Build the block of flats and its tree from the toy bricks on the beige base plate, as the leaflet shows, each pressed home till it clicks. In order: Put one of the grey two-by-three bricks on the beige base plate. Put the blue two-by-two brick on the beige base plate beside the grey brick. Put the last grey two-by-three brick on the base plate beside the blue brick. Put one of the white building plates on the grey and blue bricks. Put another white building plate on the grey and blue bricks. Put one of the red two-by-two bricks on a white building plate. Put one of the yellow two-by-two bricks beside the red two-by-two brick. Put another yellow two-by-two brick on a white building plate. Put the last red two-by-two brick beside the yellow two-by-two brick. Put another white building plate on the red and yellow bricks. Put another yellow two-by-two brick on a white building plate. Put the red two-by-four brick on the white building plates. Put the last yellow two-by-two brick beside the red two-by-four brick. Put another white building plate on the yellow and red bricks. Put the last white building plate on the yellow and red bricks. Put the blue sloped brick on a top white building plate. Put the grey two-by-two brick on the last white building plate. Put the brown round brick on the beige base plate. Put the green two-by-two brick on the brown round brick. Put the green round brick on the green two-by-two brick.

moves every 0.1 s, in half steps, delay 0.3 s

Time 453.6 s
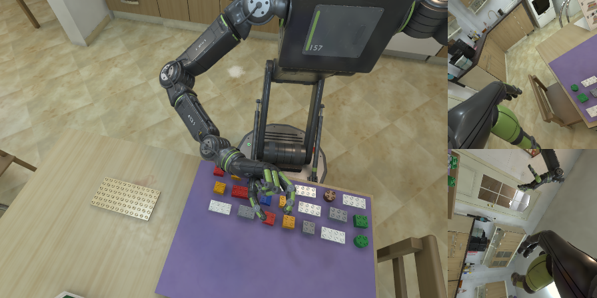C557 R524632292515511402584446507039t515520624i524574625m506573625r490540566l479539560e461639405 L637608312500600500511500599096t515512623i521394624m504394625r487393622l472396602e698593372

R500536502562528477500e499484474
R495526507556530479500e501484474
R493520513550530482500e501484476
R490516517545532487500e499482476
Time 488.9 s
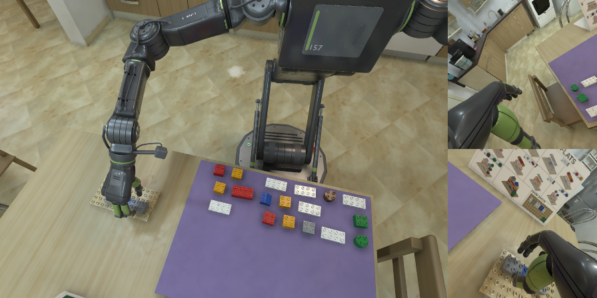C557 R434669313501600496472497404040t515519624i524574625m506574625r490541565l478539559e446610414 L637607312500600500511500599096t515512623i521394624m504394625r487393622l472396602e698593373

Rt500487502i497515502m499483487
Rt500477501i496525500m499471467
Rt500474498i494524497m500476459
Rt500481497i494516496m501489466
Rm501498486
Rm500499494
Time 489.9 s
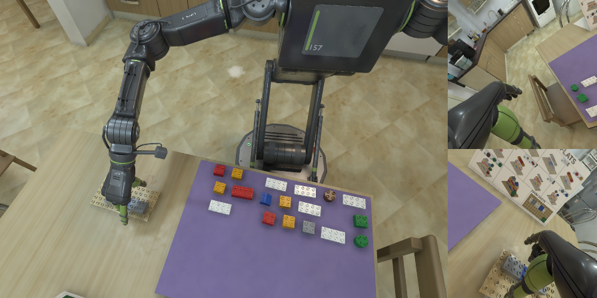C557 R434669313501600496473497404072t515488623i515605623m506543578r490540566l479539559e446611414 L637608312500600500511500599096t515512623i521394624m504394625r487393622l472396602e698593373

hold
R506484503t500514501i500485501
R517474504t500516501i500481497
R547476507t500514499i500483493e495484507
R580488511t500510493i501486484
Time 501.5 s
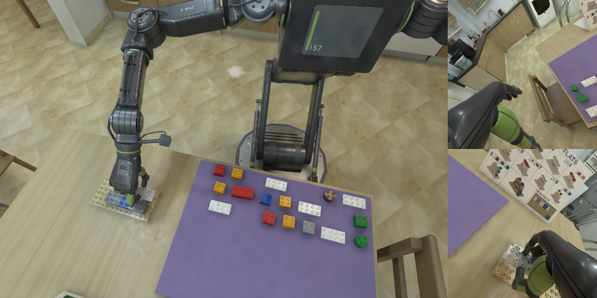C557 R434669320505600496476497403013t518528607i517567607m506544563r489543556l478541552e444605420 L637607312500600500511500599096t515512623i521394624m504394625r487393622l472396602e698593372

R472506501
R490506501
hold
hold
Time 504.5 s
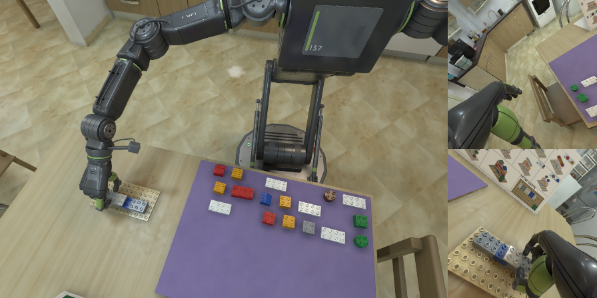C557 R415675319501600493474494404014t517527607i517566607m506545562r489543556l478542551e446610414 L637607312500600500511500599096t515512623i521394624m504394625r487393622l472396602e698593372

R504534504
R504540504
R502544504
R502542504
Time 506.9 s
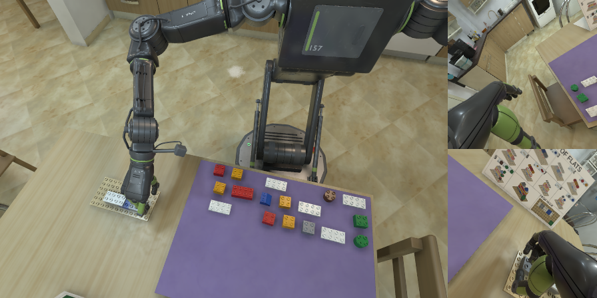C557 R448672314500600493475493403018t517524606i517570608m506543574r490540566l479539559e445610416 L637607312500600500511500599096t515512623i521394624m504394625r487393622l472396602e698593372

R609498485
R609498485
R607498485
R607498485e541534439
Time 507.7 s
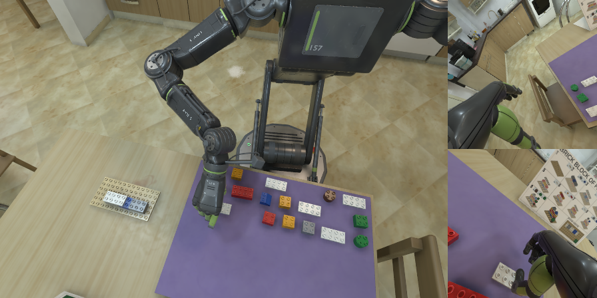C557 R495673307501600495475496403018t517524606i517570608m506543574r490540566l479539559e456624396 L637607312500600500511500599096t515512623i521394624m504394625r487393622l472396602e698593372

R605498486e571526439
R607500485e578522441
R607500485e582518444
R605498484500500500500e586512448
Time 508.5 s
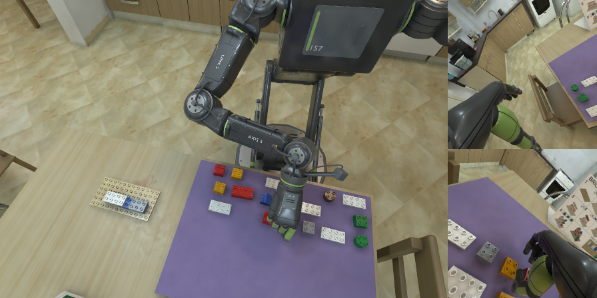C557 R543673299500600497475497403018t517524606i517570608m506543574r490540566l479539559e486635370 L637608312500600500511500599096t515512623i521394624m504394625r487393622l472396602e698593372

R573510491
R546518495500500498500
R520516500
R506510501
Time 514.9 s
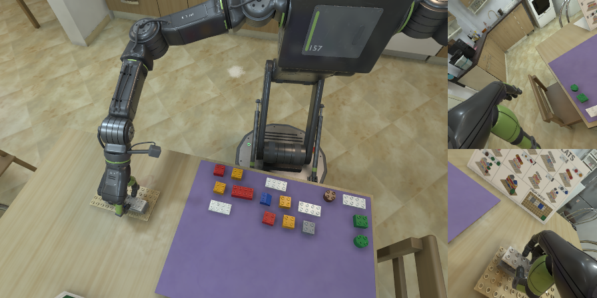C557 R431670314504600495474496404011t518528607i518564608m506545563r490542556l478542552e445610414 L637607312500600500511500599096t515512623i521394624m504394625r487393622l472396602e698593372

R504496502
R506496501
hold
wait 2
R496508502502492496500
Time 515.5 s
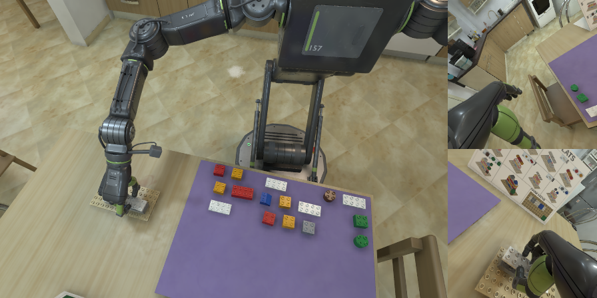C557 R431670314504600495474496404011t518528607i518564608m506545563r490542556l478542552e445610414 L637607312500600500511500599096t515512623i521394624m504394625r487393622l472396602e698593372

R493516505503486494500
R493514505502490496500
R496508502
R500504502
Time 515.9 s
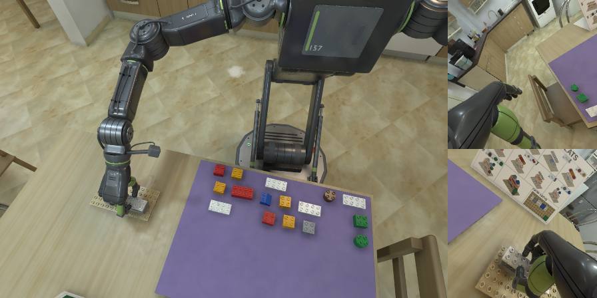C557 R431672314506600496479498402011t518528607i518564608m506545563r490542556l478542552e446611413 L637607312500600500511500599096t515512623i521394624m504394625r487393622l472396602e698593372

hold
R502500504
hold
R502498502
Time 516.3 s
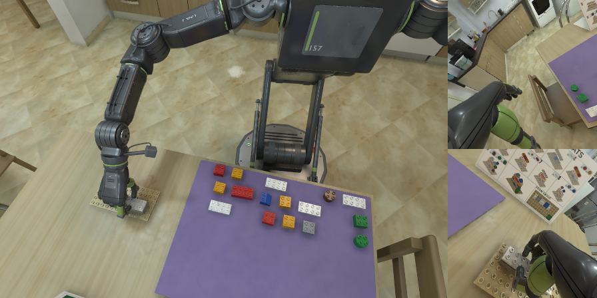C557 R430674314507600496480498402011t518528607i518564608m506545563r490542556l478542552e446612413 L637607312500600500511500599096t515512623i521394624m504394625r487393622l472396602e698593372

R502498498
R498500500
R496500504
R498500504
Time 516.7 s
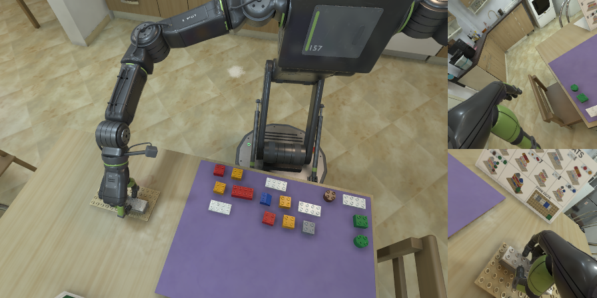C557 R430674314507600496480498402011t518528607i518564608m506545563r490542556l478542552e446612413 L637607312500600500511500599096t515512623i521394624m504394625r487393622l472396602e698593372

R502502502
R504508502
R502514502
R502520502502500500500t499510495m500500499r500501499l500500499
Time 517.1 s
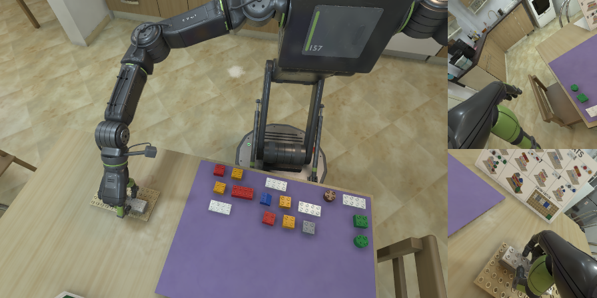C557 R430674314507600496480498402011t518528607i518564608m506545563r490542556l478542552e446612413 L637607312500600500511500599096t515512623i521394624m504394625r487393622l472396602e698593372

R502526502
R504532502
R504534502t501510496
R504540502504498500500
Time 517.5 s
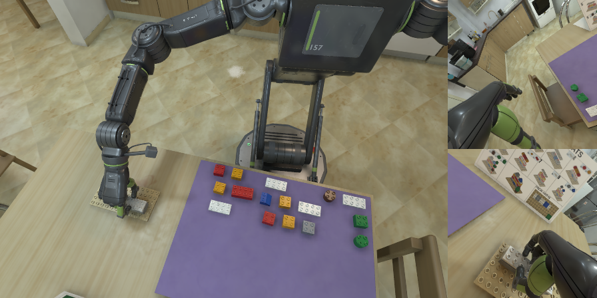C557 R430675315507600496480497402011t517528606i518564607m506545563r490543556l478542551e447613412 L637607313500600499511501599096t515512623i521394624m504394625r487393622l472396602e698593372

R504544502
hold
hold
hold
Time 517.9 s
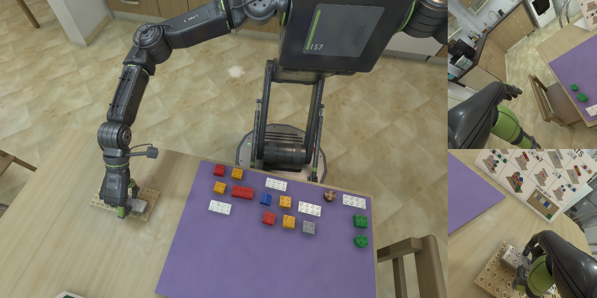C557 R430676315506600495480496402012t518528605i518565607m506545562r490543556l478542551e447613412 L638607313500600499511501599096t515512623i521394624m504394625r487393622l472396602e698593372

R504526502t500505499i501494499
R504512502t500501500i500499500
R504504502502500498500t500498500i500502500
R504498502t499495500i499504500
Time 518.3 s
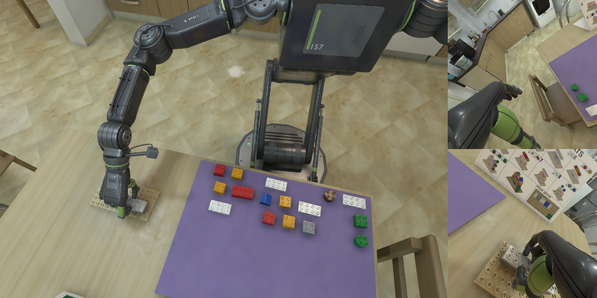C557 R430676315506600496480497402012t518528605i518565606m506545562r490543556l478542551e447613412 L638607313500600499511501599096t515512623i521394624m504394625r487393622l472396602e698594372

R504496502498500500500t499492502i499507501m500499503r500499502l500499501
R502492502t499492502i499508501m500499507r500496504l501497503
R500486502t499497501i499505501m500498507r500499505l501499504
R500478500i500502501m500500506r500499503l501499503
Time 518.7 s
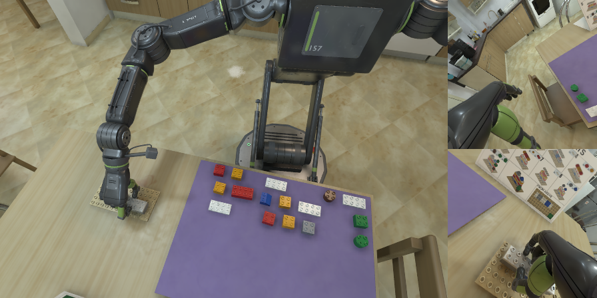C557 R430676314507600496480498402016t517525605i517567606m506545563r490543556l478542551e446613412 L637607312500600500511500599096t515512623i521394624m504394625r487393622l472396602e698594372

R502468500t500501500i500500501m500500505r500501504l501500505
R502460502
R500464502r500501503l500500504
R500476502m500500501r500500502l500500502
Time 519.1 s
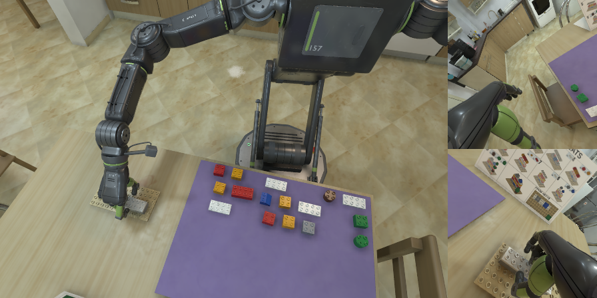C557 R430673315507600496480497402023t516521607i517574608m506543571r490541561l478540555e446612413 L637607312500600500511500599096t515512623i521394624m504394625r487393622l472396602e698593372

R502488502
Rr500499501
Rr500499501
hold
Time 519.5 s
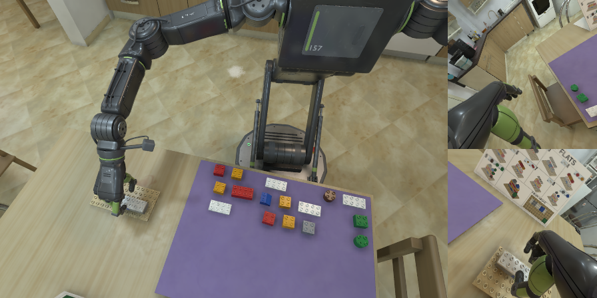C557 R430667315507600495480497402023t516521607i517573608m506543574r490541565l478539559e445609414 L637607312500600500511500599096t515512623i521394624m504394625r487393622l472396602e698593372

hold
Rt501498504i500503506m500500505
Rt502490513i501513515m499505523
Rt501478517i502525516m498528544
Rt499472511i504527508m498552543
Rt500479503i506514501m501555525
Rt498490500i505506499m503534506
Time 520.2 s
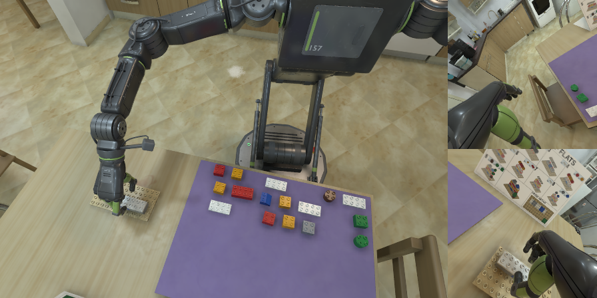C557 R430667315507600496480497402028t517518612i516579616m506543583r490540566l478539559e445609414 L637607312500600500511500599096t515512623i521394624m504394625r487393622l472396602e698593372

Rt498495499m502516500
hold
hold
R504486504t500510501i500495501m500494500
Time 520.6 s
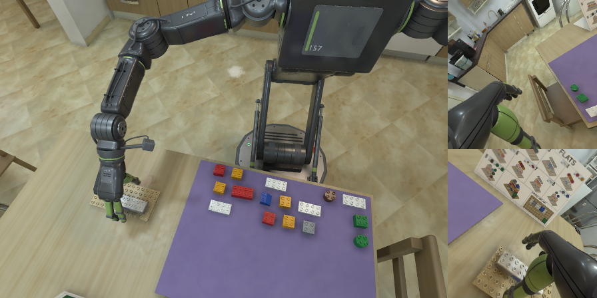C557 R430667315507600496480497402096t517490624i522604625m506600626r490540566l478539559e445609414 L637607312500600500511500599096t515512623i521394624m504394625r487393622l472396602e698593372

R513476507t500516501i500488501m500488499
R536476518500502502500t500515501i500487501m500489500
R562486533t500512500i501489500m500488500
R581496541502502502500t500514500i501489500m500488500
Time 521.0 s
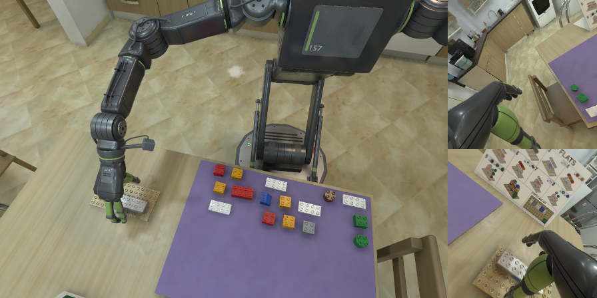C557 R430666315507600496480497402096t515490624i523604625m506605626r490540566l478539559e445609415 L637607312500600500511500599096t515512623i521394624m504394625r487393622l472396602e698593372

R592500546502502502500t500514500i500489500m500488500
R596504547502502502500t500506500i500489500m500488500
R594504545502502502500t500503500i500490500m500490500
R594504545502502502500t500502500i500495500m500495500
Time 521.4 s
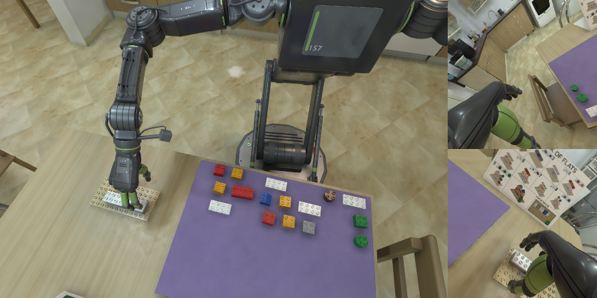C557 R445664322505600496479498402059t515512624i524586626m506586625r490540566l478539559e443602423 L637607312500600500511500599096t515512623i521394624m504394625r487393622l472396602e698593372

R594504545500502502500i500497500m500497500
R594504545500502502500t500499500i500498500m500499500
R594504545502502502500t500505499i500496499m500496499l500500499
R592504544502502502500t499500500i500499500m500499500l501500500
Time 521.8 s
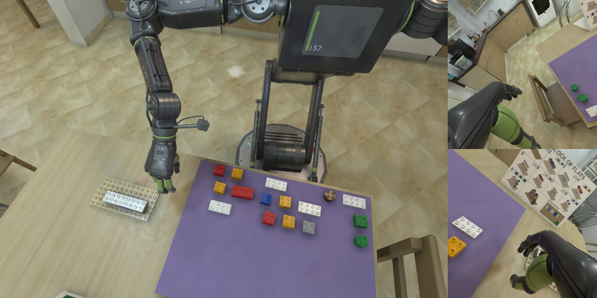C557 R463665330503600498478499403043t515517624i524575626m506575625r490540566l478539559e443600426 L637607312500600500511500599096t515512623i521394624m504394625r487393622l472396602e698593372

R585506540502500502500t500506499i500498499m500498499e505526475
R566508533502500502500t500500501i500501500m500501500
R543508521
R523510511
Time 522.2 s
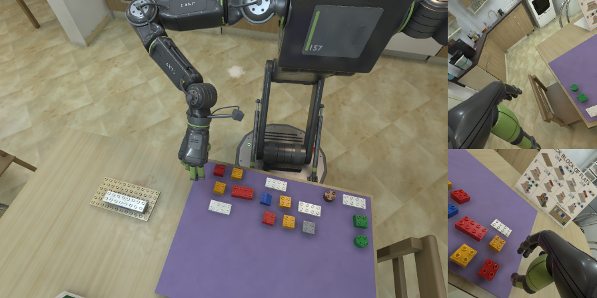C557 R484667340501600499476499403038t515520624i524572625m506573625r490540566l479539559e443603425 L637607312500600500511500599096t515512623i521394624m504394625r487393622l472396602e698593372

R509506505t500499500m500501501
hold
R500500502
hold
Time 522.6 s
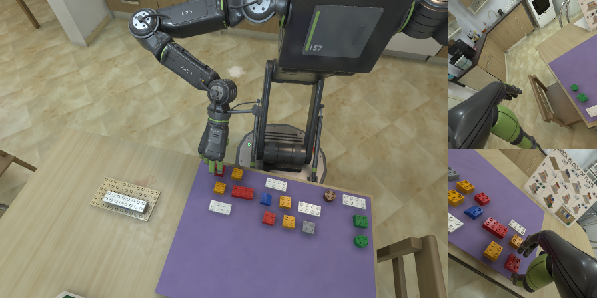C557 R494669345500600500476500403038t515520625i524573625m506573625r490540566l479539559e444608421 L637607312500600500511500599096t515512623i521394624m504394625r487393622l472396602e698593372

hold
R500498500
hold
R498498500
R498500500
hold
R500498500
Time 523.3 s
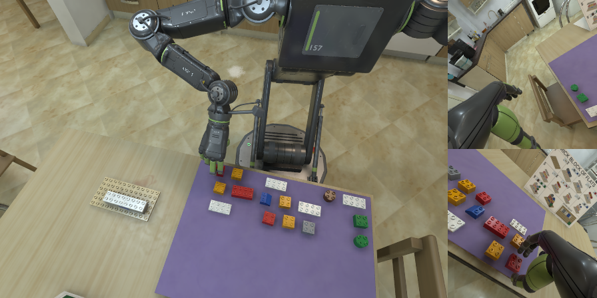C557 R495669345500600500476500403039t515519625i524573625m506574626r490540566l479539559e444608421 L637607312500600500511500599096t515512623i521394624m504394625r487393622l472396602e698593372

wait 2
R500504498500500502500
R498512496
R497524494
R500530496498498500500t500506500i500495501m500493500
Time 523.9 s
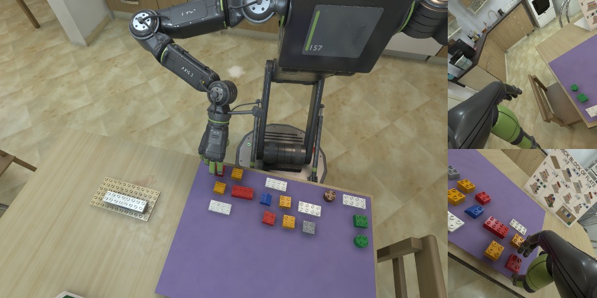C557 R494670345500600500476500403039t515519625i524573625m506574626r490540566l479539559e444608421 L637607312500600500511500599096t515512623i521394624m504394625r487393622l472396602e698593372

R500526498i500490501m500489500
R500516502t500506500i500495500m500494500
R500506502t500501499i500497499
Rt501515496i499492497m500494497r500500499l500500499
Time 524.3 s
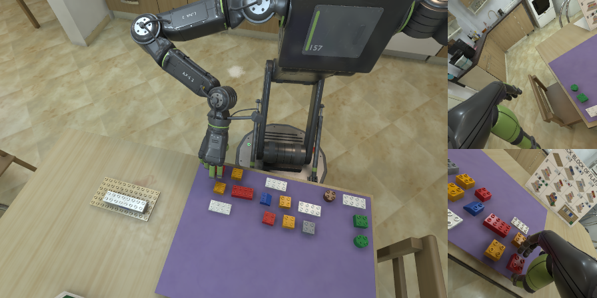C557 R494674343499600500477499403037t515521625i524572625m506573626r490540566l479539559e445611420 L637607312500600500511500599096t515512623i521394624m504394625r487393622l472396602e698593372

R500502502t502528491i498485496m499487495r500500497l500500497
Rt504539484i497479493m499481491
Rt505541482i497478492m499481491r500500497l501500497
R500498502t505540482r500500497l501501498
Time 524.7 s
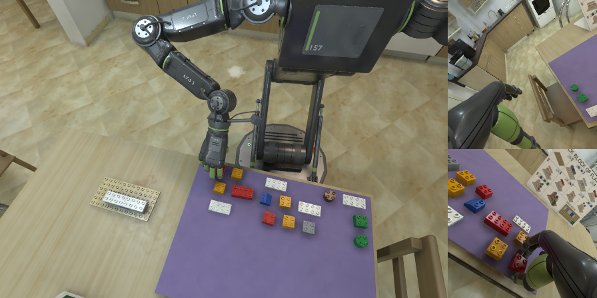C557 R494677343499600499477499403028t515524624i524567625m506567626r490540566l479539559e445611420 L637607312500600500511500599096t515512623i521394624m504394625r487393622l472396602e698593372

R498488500t504538484i497479493m499482492l501501498
R492476499t504535486i497481494m499483493r500500497l500500498
R467466492t504531488i497483495m499485494l500500498
R440466483500502500500t503528490i498485495m500487495r500501497l500500498
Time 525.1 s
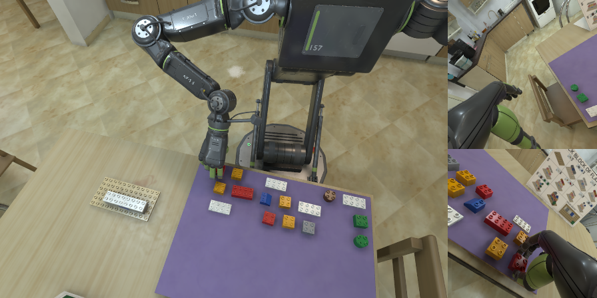C557 R494677343499600499477499403025t515526624i524566625m506566625r490540561l479540555e445611420 L637607312500600500511500599096t515512623i521394624m504394625r487393622l472396602e698593372

R417476476t503525492i498486496m500488496l500501498
R404486473t503523493i498487496m500489496r500501498
R398490472t503521494i498488497m500490496r500501498l500501499
R398490472500502500500t502520494i498489497
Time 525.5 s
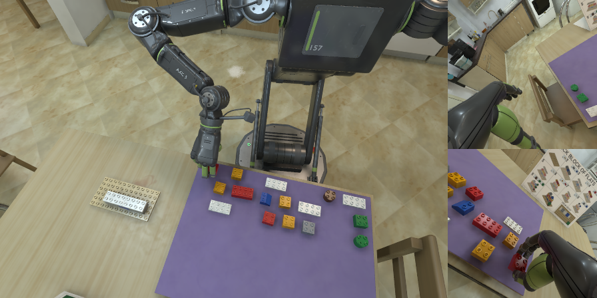C557 R486671341499600499476499403026t515526624i524567626m506566625r490540559l479540553e444605423 L637607312500600500511500599096t515512623i521394624m504394625r487393622l472396602e698593372

R400490471r499501499l500501499
R400490469498502500500t502522493i498488496r499502499
R400490471t503526491i498486495m499488495
R400492471t503529490i498485495m499487494r500501500
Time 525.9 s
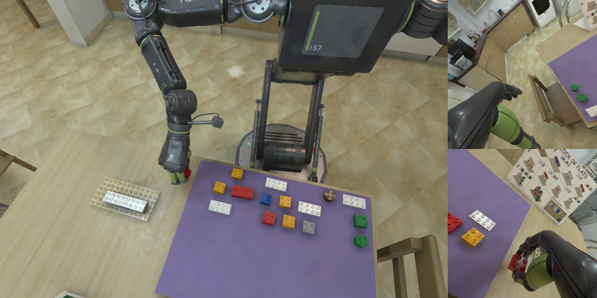C557 R465668335500600499475499403026t515525624i524567626m507566625r490542556l478541551e443598427 L637607312500600500511500599096t515512623i521394624m504394625r487393622l472396602e698593372

R398492472500502502500t504531489i498484495m499486494
R400490471t504532488i498483495m499485494
R402490471498502500500
R408490473
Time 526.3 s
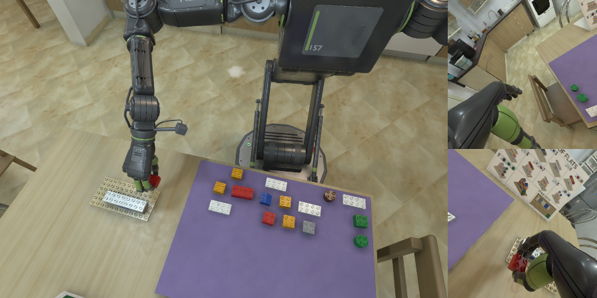C557 R442666328500600498474498403026t515525624i523566625m506566625r490543556l478542551e443599426 L637607312500600500511500599096t515512623i521394624m504394625r487393622l472396602e698593372

R427494478t503531489m500486494
R450500486t503529490i499484495m500487495
R473504495t503528490i499485495
R490504499t503526491m500488495
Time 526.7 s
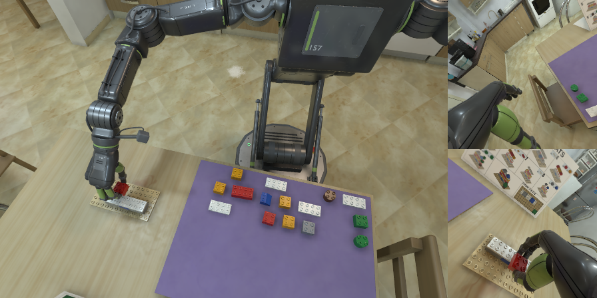C557 R420665322501600498473498404026t515526624i523567626m506566625r490543556l478542551e444605419 L637607312500600500511500599096t515512623i521394624m504394625r487393622l472396602e698593372

Rt503525492i498487496
hold
Rt503524493m499489496
hold
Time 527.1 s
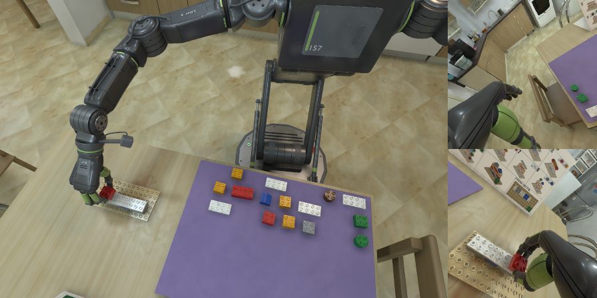C557 R413666320500600497473498404026t515525624i524566625m506566625r490543556l478542551e445608415 L637607312500600500511500599096t515512623i521394624m504394625r487393622l472396602e698593372

Ri498488497
Rt503524493
R502496502
R504496504t503525492i498487496
hold
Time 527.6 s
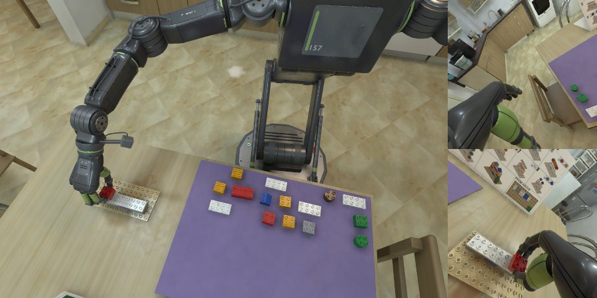C557 R413666320500600497473497404026t515525624i524566626m507566625r490543556l478542551e445608415 L637607312500600500511500599096t515512623i521394624m504394625r487393622l472396602e698593372

hold
R500496502t503527491i498486495m499488495
Ri498486496
R500500500
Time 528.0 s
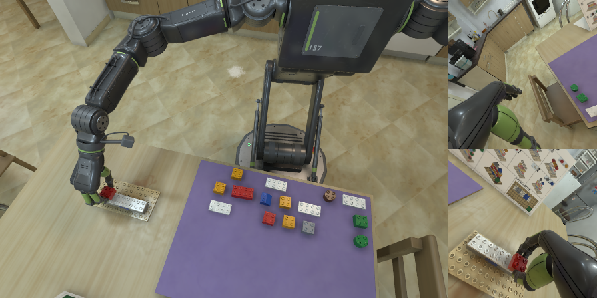C557 R413666320500600497473497404026t515525624i524566626m506566625r490543556l478542551e445608415 L637607312500600500511500599096t515512623i521394624m504394625r487393622l472396602e698593372

R498506496500498498500t503528490m499487495
R498508496i498485495
R500506498500498498500
R500504500
hold
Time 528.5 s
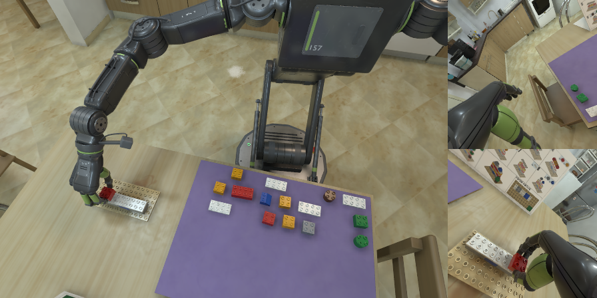C557 R412667320501600497473498404026t515526624i524567626m506566625r490543556l478542551e445609414 L637607312500600500511500599096t515512623i521394624m504394625r487393622l472396602e698593372

R502498504
R505498505
R504498502t503526491m500488495
R500498498
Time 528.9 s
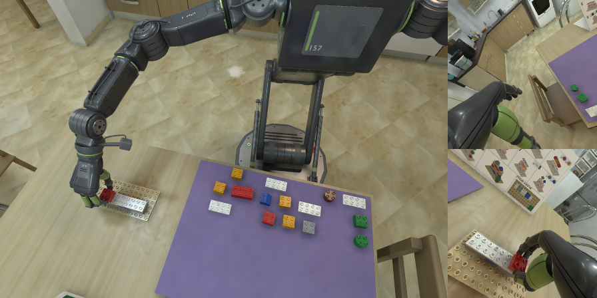C557 R412668319501600497474498403026t515526624i524566626m506566625r490543556l478542551e446610413 L637607312500600500511500599096t515512623i521394624m504394625r487393622l472396602e698593372

hold
R498498502
R498498504t503528491
R502500504
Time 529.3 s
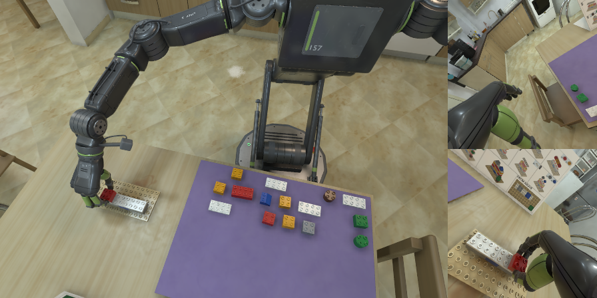C557 R412669319501600497474498403026t515525624i524566625m506566625r490543556l478542551e446610413 L637607312500600500511500599096t515512623i521394624m504394625r487393622l472396602e698593372

R504504502
R502510502
R502516502502500500500
R504520502
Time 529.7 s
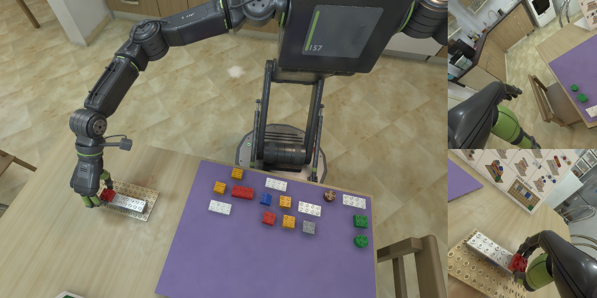C557 R412669319501600497474498404026t515525624i524566625m506566625r490543556l478542551e446610413 L637607312500600500511500599096t515512623i521394624m504394625r487393622l472396602e698593372

R502520502
R502518502
Rt504529490m500488496
hold
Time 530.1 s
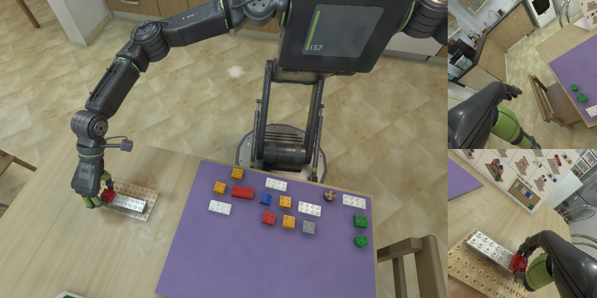C557 R412670319501600497473497404026t515525624i524566625m506566625r490543556l478542551e446611412 L637607312500600499511501599096t515512623i521394624m504394625r487393622l472396602e698593372

hold
R502510502t502515496i499493498m499494498
R502504502t499500500i500499500m499500500
R502500502t500498500i500502500m500502500
R504498504500500500500t500496500i500504500m500504500
R504496504t500495500i500507500m500507500r500499502l500499501
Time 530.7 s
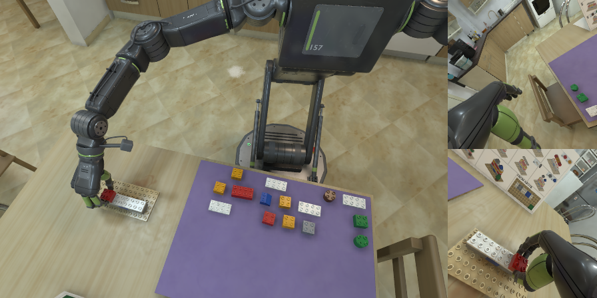C557 R412670319501600497474498404027t515525624i524566625m506566625r490543556l478542551e446611412 L637607312500600500511500599096t515512623i521394624m504394625r487393622l472396602e698593372

R502490502i500506500m500506500r500500504l501497503
R502478502t501498500i500503500m500503500r500499504l500499504
R506470503t501500500r500497504l500499503e495480509
R529462505r500497504l500499505
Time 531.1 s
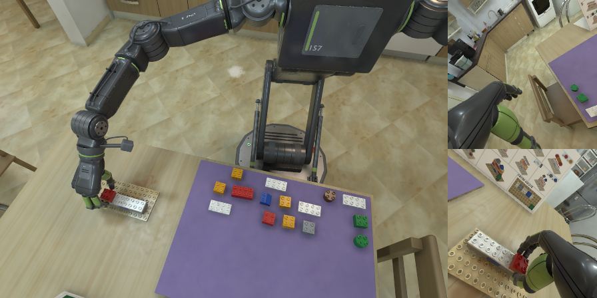C557 R412670320501600498474498404037t514520624i524572625m506572625r490543557l478541551e446610413 L637607312500600500511500599096t515512623i521394624m504394625r487393622l472396602e698593372

R557460509500502502500t500501500r500499505
R584478514l501500504
R601496516500502500500r500500502
R607504516r500500501
